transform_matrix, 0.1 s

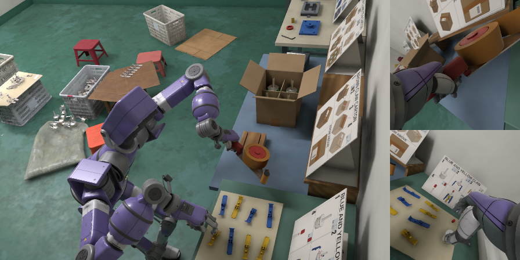R 507 -239 311, 14 0 -99, 99 1 14, 62, tips 15 9 124, 24 85 125, 6 85 125, -10 41 66. L 464 235 180, -9 4 -100, -67 -74 3, 0, tips 38 -74 93, 18 -31 98, 5 -31 75, -9 -27 72. Base. Camera 835 -789 1326, -34 66 -67, 93 33 -14
right matrix: -0.010 0.991 0.135 0.507 1.000 0.010 0.003 -0.239 0.002 0.135 -0.991 0.311; gripper: 0.062; thumb: 0.015 0.009 0.124; index: 0.024 0.085 0.125; middle: 0.006 0.085 0.125; ring: -0.010 0.041 0.066
left matrix: 0.737 -0.670 -0.089 0.464 -0.669 -0.742 0.045 0.235 -0.096 0.026 -0.995 0.180; gripper: 0.000; thumb: 0.038 -0.074 0.093; index: 0.018 -0.031 0.098; middle: 0.005 -0.031 0.075; ring: -0.009 -0.027 0.072
base: 0.000 0.000 0.000

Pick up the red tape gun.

right matrix: -0.010 0.991 0.136 0.507 1.000 0.010 0.002 -0.239 0.001 0.136 -0.991 0.311; gripper: 0.061; thumb: 0.015 0.008 0.124
left matrix: 0.627 -0.779 -0.006 0.475 -0.777 -0.627 0.053 0.239 -0.045 -0.029 -0.999 0.204; thumb: 0.033 -0.091 0.071; index: 0.018 -0.030 0.097; middle: 0.005 -0.032 0.071; ring: -0.009 -0.027 0.069
